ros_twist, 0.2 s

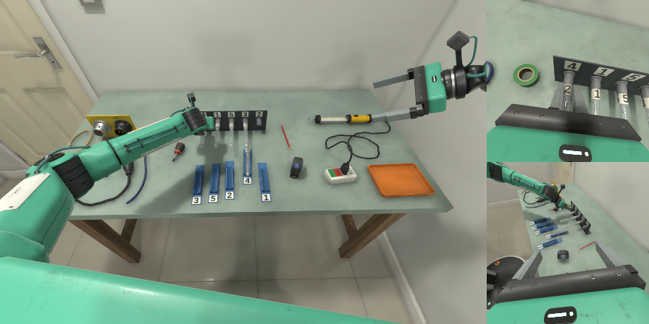R 646 -258 359, 25 80 -54, 97 -16 20, 110. L 807 282 74, 71 13 -70, 18 -98 -1, 17. Camera 133 11 678, 63 9 -77, 14 -99 0

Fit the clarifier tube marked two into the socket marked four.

right_twist: {linear: {x: 0.001, y: 0.000, z: 0.000}, angular: {x: 0.00, y: 0.00, z: 0.00}}
right_gripper: {position: 0.110}
left_twist: {linear: {x: 0.007, y: 0.003, z: 0.001}, angular: {x: 0.01, y: 0.04, z: 0.00}}
left_gripper: {position: 0.036}
